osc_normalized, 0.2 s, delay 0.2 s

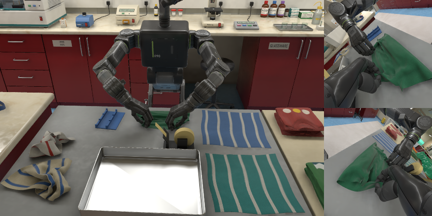R 638 -77 811, 0 3 -100, -1 100 3, 1, tips 17 49 115, 20 60 122, 4 68 123, -12 71 122, -28 73 109. L 655 90 812, 1 -3 -100, -1 100 -3, 1, tips 17 -48 116, 20 -61 122, 4 -67 123, -12 -71 121, -27 -73 109. Base. Camera 1700 85 1520, -86 -5 -51, -6 100 0

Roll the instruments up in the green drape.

[-0.004, 0.013, -0.005, 0.000, 0.000, 0.000, 0.89, -0.003, -0.039, 0.017, 0.000, 0.012, 0.008, 0.000, 0.000, 0.000, 0.000, -0.020, 0.000, -0.004, -0.019, 0.000, -0.005, -0.016, -0.006, 0.000, 0.000, 0.000, 0.85, -0.005, 0.042, 0.016, 0.001, -0.026, 0.009, 0.000, -0.010, 0.007, 0.000, 0.000, 0.000, 0.000, -0.008, 0.000, 0.000, 0.000, 0.000]
